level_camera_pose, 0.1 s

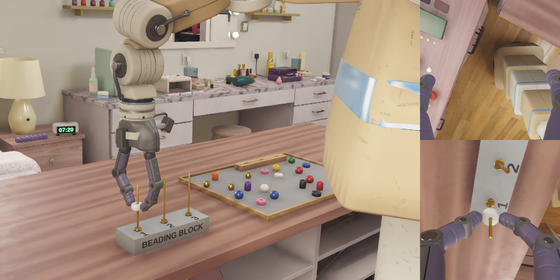R -115 324 823, 0 100 0, 78 0 -63, 18, tips 0 -17 146, 0 18 147. L -259 103 442, 0 100 0, 35 0 94, 126, tips 0 75 146, 0 -74 147. Base. Camera 410, 1 25 97, 100 -4 0
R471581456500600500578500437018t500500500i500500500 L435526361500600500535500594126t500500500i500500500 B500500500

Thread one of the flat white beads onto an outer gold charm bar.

R471586456500600500578500437004t500502499i500496498
